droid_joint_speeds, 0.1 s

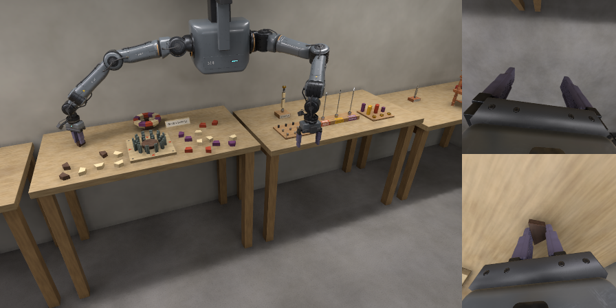R joints 12 88 -97 43 -7 44 -63, 57 -859 891, 0 0 -100, -53 -85 1, 29. L joints 84 45 -105 80 -71 -1 125, 534 340 964, 0 0 -100, 0 100 0, 94. Torso joints 537. Base. Camera 1870 -358 1782, -84 18 -51, 22 97 -2

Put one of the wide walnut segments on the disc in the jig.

[0.15, 0.55, 0.22, 0.70, -0.49, -0.20, -0.53, 0.78, 0.00, 0.00, 0.00, 0.00, 0.00, 0.00, -0.01, 0.00, 0.000, 0.000, 0.000, 0.00]
